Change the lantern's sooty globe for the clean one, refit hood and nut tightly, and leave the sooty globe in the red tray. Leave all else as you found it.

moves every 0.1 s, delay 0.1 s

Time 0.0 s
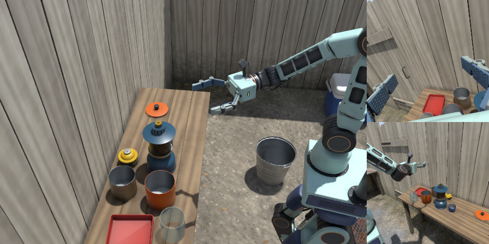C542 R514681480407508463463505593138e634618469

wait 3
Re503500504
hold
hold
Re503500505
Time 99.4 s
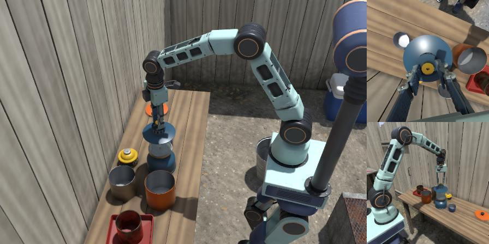C542 R473737516500600500557500418036e551633493

R500500500500447500500
R500500500500447500500
R500500500500447500500
R500500500500447500500
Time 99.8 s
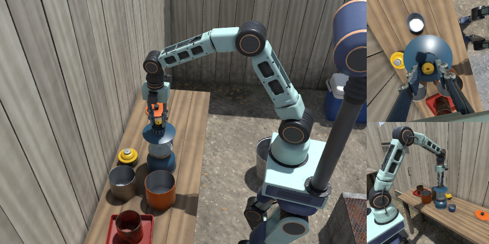C542 R473737516500600500599500484036e552633497

R500500500500448500500
R500500500500447500500
R500500500500446500500
R500500500500446500500
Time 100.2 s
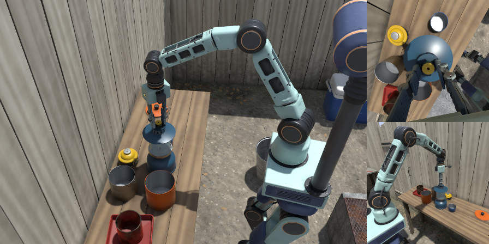C542 R473737516500600500580500559036e553634502

R500501500500450500500
R500500500500469500500e501501503
R500500500500489500500
hold
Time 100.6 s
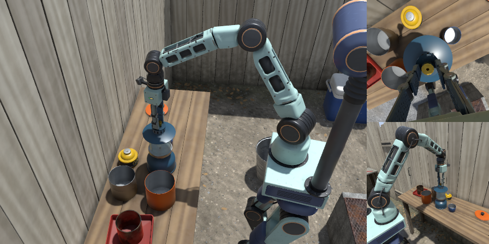C542 R473737516500600500534500594036e554635506

R500500500500500500484
hold
hold
hold
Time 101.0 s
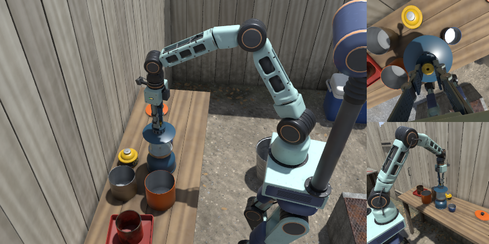C542 R473737516500600500534500594027e554635505

R500500500
hold
hold
R500500500500523500500
R500501500500545500500
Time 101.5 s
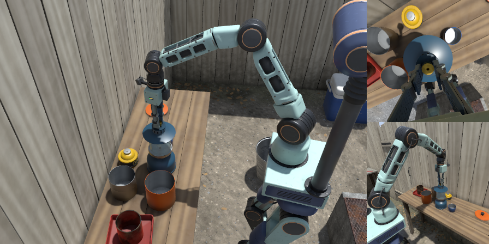C542 R473737516500600500538500593026e554635505

R500501500500553500500
R500501500500553500500
R500501500500554500500
R500501500500554500500
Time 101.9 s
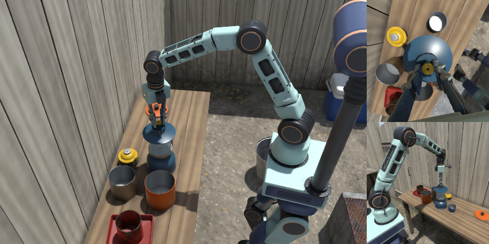C542 R473737516500600500592500538026e553634501

R500501500500554500500
R500501499500554500500
R500501499500553500500
R500501499500554500500
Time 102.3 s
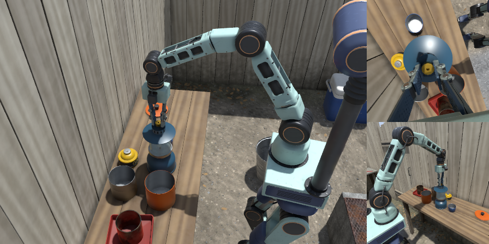C542 R473737516500600500592500460026e552633496

R500501499500554500500
R499501499500551500500
R499501500500539500500
R499501500500525500500
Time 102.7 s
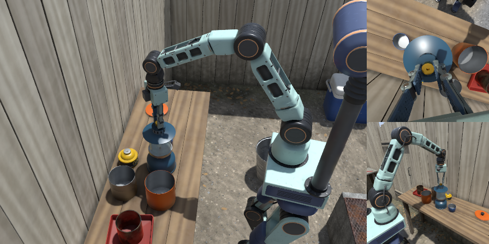C542 R473737516501600500538500407026e550633492

R499501500500519500500
R499501500500518500500
R499501500500517500500
R499501500500517500500
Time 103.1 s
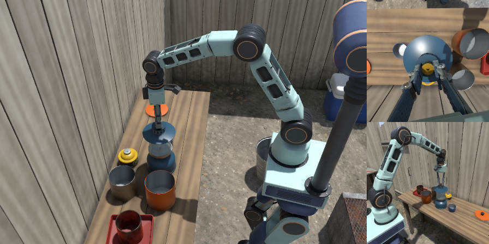C542 R473737516501600500509500400026e550633490

R499501500500518500500
R499501500500518500500
R499501500500517500500
R499501500500517500500
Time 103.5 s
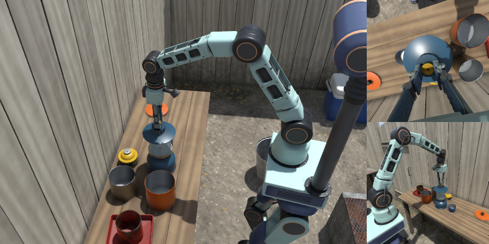C542 R473737516501600500482500402026e549633489

R499501500500517501500
R499501500500520501500
R499501500500533500500
R499501500500546500500
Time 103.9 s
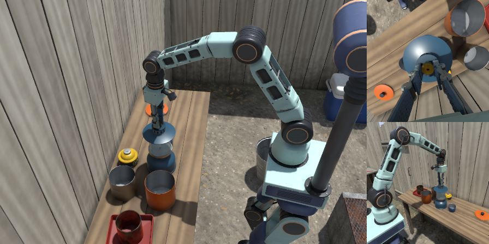C542 R473737516500600500453500412026e549633488

R499501500500552500500
R499501500500553500500
R499501500500553500500
R500501500500554500500
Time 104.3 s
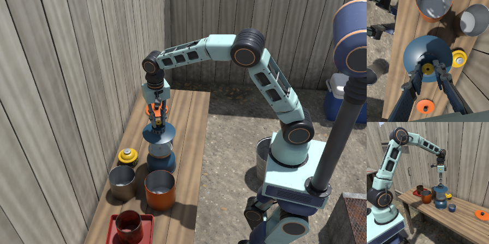C542 R473737516500600500405500469026e548634484

R500501500500554500500
R500501500500553500500e495503486
R500501500500553500500
R500501499500550500500
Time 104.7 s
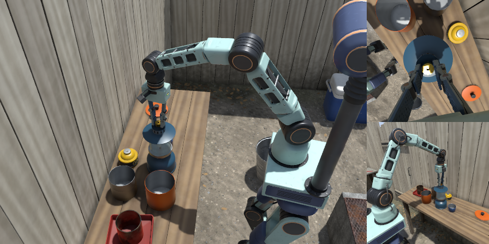C542 R473737516500600500412500547026e546635479

R500501499500532500500
R500501499500511500510
hold
hold
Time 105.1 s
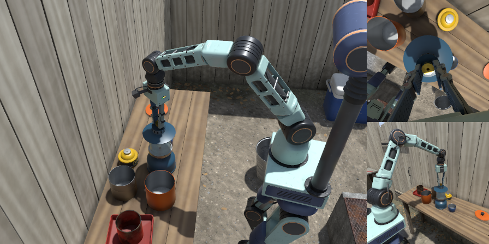C542 R473737516500600500436500577030e545636475

hold
R500500501
hold
hold
hold
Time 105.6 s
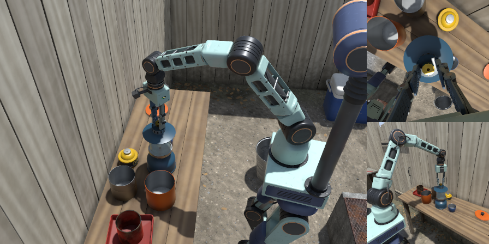C542 R473737516500600500436500577036e545636475

R500500500500477500500
R500500500500455500500
R500499501500447500500
R500499500500446500500
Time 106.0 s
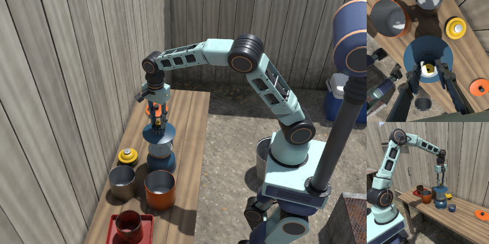C542 R473737516500600500410500543036e545635477

R500499500500446500500
R500500500500446501500
R500500500500447500500
R500500500500448500500
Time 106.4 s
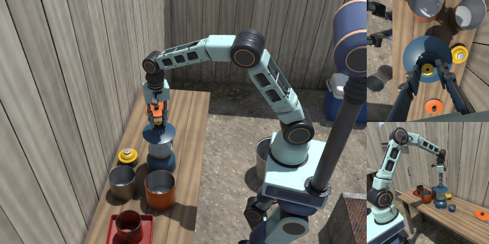C542 R473737516500600500406500465036e547634483

R500500500500447500500
R500500501500446500500
R500499501500446500500
R500499500500446500500
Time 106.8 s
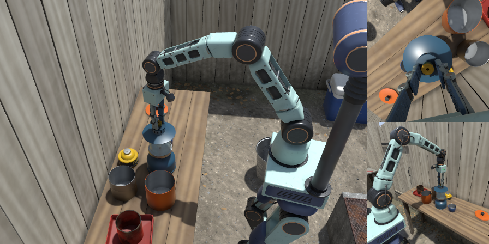C542 R473737516500600500460500408036e549633487

R500500500500446500500
R500500500500447500500
R500500500500447500500
R500500500500446500500
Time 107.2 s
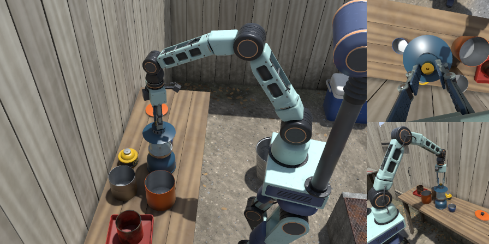C542 R473737516500600500539500408036e550633492

R500500500500447500500
R500500500500446500500
R500500500500446500500
R500500500500447500500
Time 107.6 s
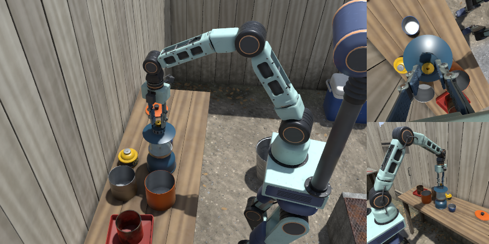C542 R473737516500600500593500464036e552633496

R500500500500447500500
R500500500500447500500
R500501500500446500500
R500501500500446500500e503501508
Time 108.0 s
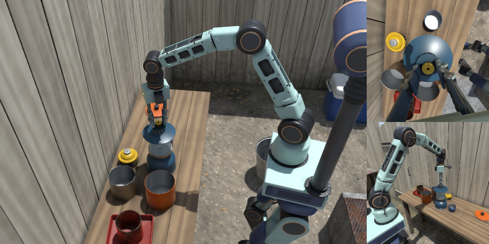C542 R473737516500600500591500542036e553634501

R500500500500446500500
R500500500500451500500
R500500501500469500500
hold
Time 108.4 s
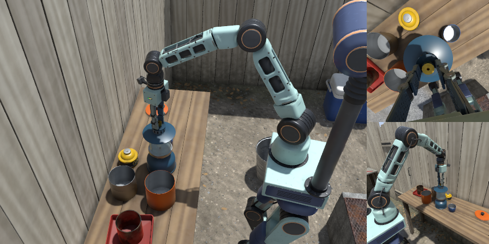C542 R473737516500600500538500592036e554635505

R500500499500498500500
R500500500500500500484
R500500500
hold
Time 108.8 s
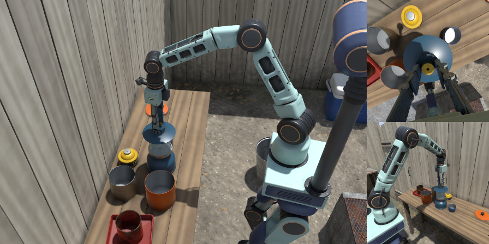C542 R473737516500600500534500594031e554635506

hold
hold
hold
R500500500500522500500
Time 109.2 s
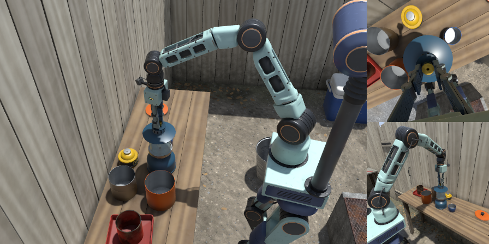C542 R473737516500600500535500594026e554635506

R500501500500545500500
R500501500500553500500
R500501500500554501500
R500501500500553501500
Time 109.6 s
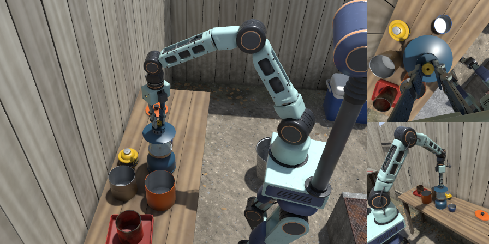C542 R473737516500600500583500555026e553634502

R500501500500553500500
R500501500499554500500
R500501500499553500500
R500501499500553500500
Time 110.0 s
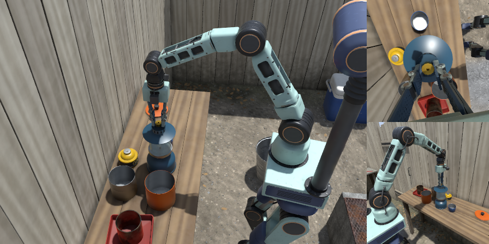C542 R473737516500600500598500478026e552633498

R500501499500553500500
R499501499500553500500
R499501500500551500500
R499501500500539500500
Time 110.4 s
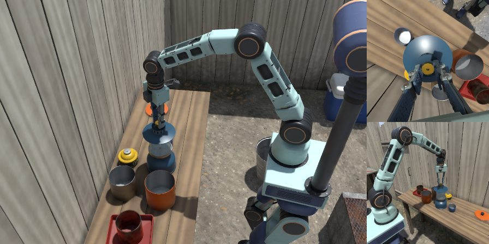C542 R473737516500600500553500415026e551633493

R499501500500526500500
R499501500500519500500
R499501500500518500500
R499501500500517500500
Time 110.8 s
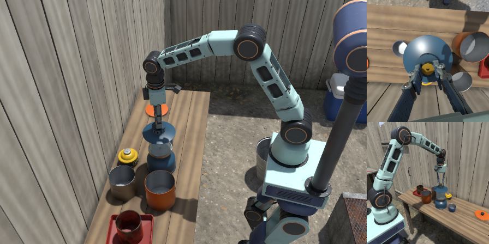C542 R473737516500600500516500401026e550633491

R499501500500518500500
R499501500500518500500
R499501500500517500500
R499501500500517500500
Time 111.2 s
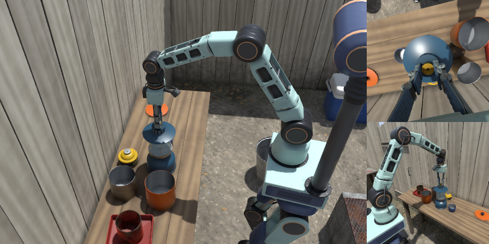C542 R473737516500600500489500401026e550633489

R499501500500517500500
R499501500500518500500
R499501500500518500500
R499501500500517500500
